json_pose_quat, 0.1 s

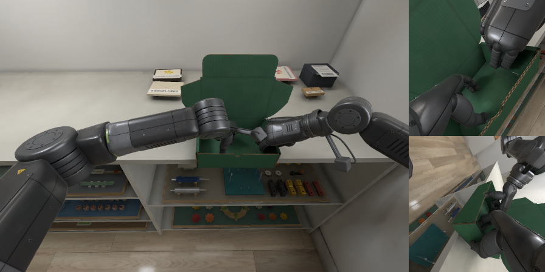R 532 -204 856, 45 0 -89, 0 100 0, 17, tips 16 33 124, 23 66 126, 6 64 125, -10 42 59, -21 41 53. L 537 -70 837, -1 -1 -100, -93 37 0, 56, tips 15 -14 125, 24 -84 125, 6 -87 125, -10 -40 62, -21 -39 56. Base. Head 0 36. Camera 158 -2 1273, 71 0 -71, 0 -100 0
{"right": {"position": [0.532, -0.204, 0.856], "rotation": [0.234, 0.001, 0.972, 0.002], "gripper": 0.017, "thumb": [0.016, 0.033, 0.124], "index": [0.023, 0.066, 0.126], "middle": [0.006, 0.064, 0.125], "ring": [-0.010, 0.042, 0.059], "little": [-0.021, 0.041, 0.053]}, "left": {"position": [0.537, -0.070, 0.837], "rotation": [0.005, 0.561, -0.828, 0.001], "gripper": 0.056, "thumb": [0.015, -0.014, 0.125], "index": [0.024, -0.084, 0.125], "middle": [0.006, -0.087, 0.125], "ring": [-0.010, -0.040, 0.062], "little": [-0.021, -0.039, 0.056]}, "base": [0.000, 0.000, 0.000], "head": [-0.001, 0.630]}

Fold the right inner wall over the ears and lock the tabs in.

{"right": {"position": [0.533, -0.204, 0.857], "rotation": [0.234, 0.001, 0.972, 0.000], "gripper": 0.000, "thumb": [0.018, 0.060, 0.112], "index": [0.021, 0.049, 0.120], "middle": [0.005, 0.051, 0.119], "ring": [-0.011, 0.042, 0.058], "little": [-0.021, 0.041, 0.052]}, "left": {"position": [0.535, -0.068, 0.828], "rotation": [0.009, 0.562, -0.827, -0.008], "thumb": [0.015, -0.012, 0.125], "index": [0.024, -0.083, 0.125], "middle": [0.006, -0.085, 0.125], "ring": [-0.010, -0.040, 0.061], "little": [-0.020, -0.039, 0.055]}, "head": [0.001, 0.629]}
